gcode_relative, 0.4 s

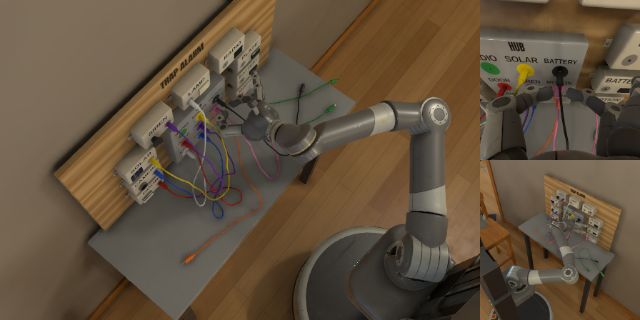R 731 92 209, 91 10 -40, 11 -99 0, 21, tips 0 -24 158, 30 125 156, 0 21 160, -30 125 157. Base. Camera 234 574 1490, 26 -28 -92, -70 -71 3

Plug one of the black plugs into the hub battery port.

G91 G1 X-0.2 Y0.1 Z-0.1 A0.1 B-0.5 C0.0 S18.9
M100 (thumb) 0.0 3.0 0.3
M100 (middle) 0.0 -3.1 -0.7
